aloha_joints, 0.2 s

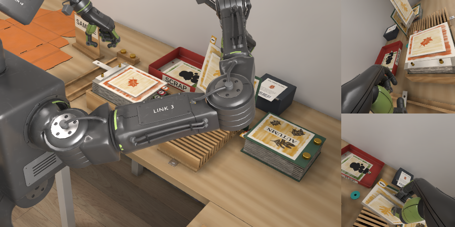R joints 115 49 -96 85 88 -78 45, 568 -270 1022, -11 12 -99, 99 -11 -12, 1, tips 15 38 125, 23 55 125, 6 54 125, -10 42 56, -22 42 51. L joints 115 48 -116 96 116 -46 -16, 522 164 916, 0 -1 -100, -57 82 -1, 18, tips 17 -23 107, 17 -70 107, 6 -44 74, -10 -40 66, -21 -40 59. Torso joints 301. Base. Camera -381 -716 1632, 66 43 -62, 59 -80 7
[2.008, 0.846, -2.016, 1.683, 2.016, -0.799, -0.287, 0.19, 0.017, -0.023, 0.107, 0.017, -0.070, 0.107, 0.006, -0.044, 0.074, -0.010, -0.040, 0.066, -0.021, -0.040, 0.059, 2.007, 0.863, -1.681, 1.478, 1.542, -1.365, 0.780, 0.02, 0.015, 0.038, 0.125, 0.023, 0.055, 0.125, 0.006, 0.054, 0.125, -0.010, 0.042, 0.056, -0.022, 0.042, 0.051, 0.301, 0.000, 0.000, 0.000]

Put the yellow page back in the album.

[2.072, 0.821, -2.157, 1.697, 1.821, -0.685, 0.101, 0.19, 0.018, -0.023, 0.107, 0.017, -0.070, 0.107, 0.006, -0.044, 0.074, -0.010, -0.041, 0.066, -0.021, -0.040, 0.059, 2.044, 0.775, -1.649, 1.342, 1.672, -1.505, 0.911, 0.00, 0.016, 0.053, 0.119, 0.022, 0.047, 0.123, 0.006, 0.045, 0.121, -0.011, 0.042, 0.056, -0.021, 0.041, 0.052, 0.301, 0.000, 0.000, 0.000]
